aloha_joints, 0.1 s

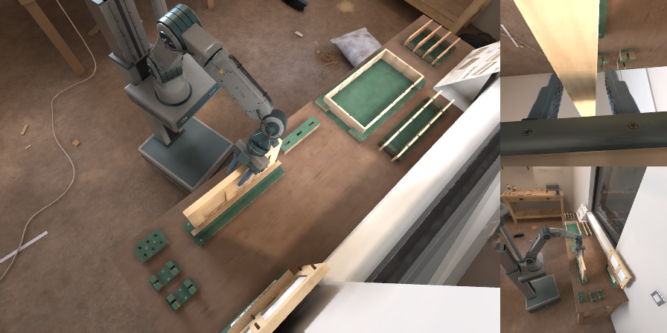R joints 18 30 15 87 -48 76 -65, 574 -213 240, -13 -62 -77, 98 -21 0, 46. Torso joints 471. Base. Camera 755 -457 1041, -19 34 -92, 81 59 5
[0.315, 0.521, 0.256, 1.523, -0.837, 1.331, -1.138, 0.42, 0.471, 0.000, 0.000, 0.000]

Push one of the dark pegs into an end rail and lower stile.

[0.315, 0.520, 0.256, 1.522, -0.836, 1.331, -1.138, 0.42, 0.471, 0.000, 0.000, 0.000]
